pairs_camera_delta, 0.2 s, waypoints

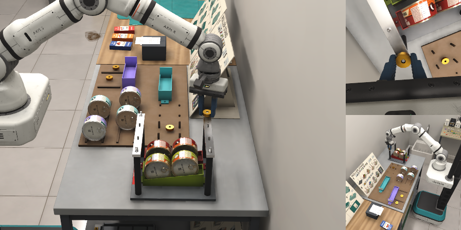R 110 -9 1605, -1 85 53, -94 -18 28, 27. Base. Camera 1044, 1 -84 -54

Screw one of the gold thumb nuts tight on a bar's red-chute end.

position x=+0 y=+0 z=+0 rotation rx=-0.2 ry=+22.6 rz=+14.4 grip=-5 | base forward=+0 left=+0 turn_left=+0.0
